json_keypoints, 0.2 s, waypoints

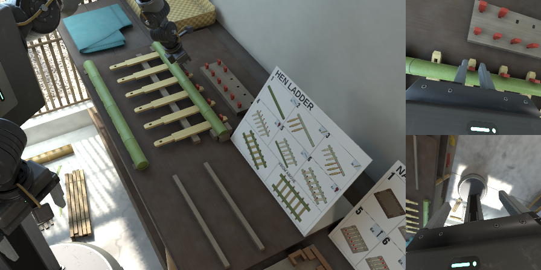R 373 -100 423, 0 0 -100, 0 -100 0, 110. L 162 800 73, 24 35 -91, 83 -56 0, 26. Base. Camera 818 -301 1092, -32 59 -74, 88 48 0
{"right": {"points": [373.5, -99.7, 543.2, 373.4, -34.8, 423.2, 373.4, -164.8, 423.2]}, "left": {"points": [133.3, 757.6, 181.3, 180.7, 787.1, 72.7, 142.7, 812.7, 72.7]}, "base": [0.0, 0.0, 0.000]}

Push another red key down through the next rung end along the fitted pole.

{"right": {"points": [373.6, -99.9, 542.8, 373.6, -34.9, 422.8, 373.6, -164.9, 422.8]}, "left": {"points": [166.1, 783.7, 190.7, 213.4, 812.5, 81.8, 175.4, 838.2, 81.7]}, "base": [0.1, 0.0, -0.001]}
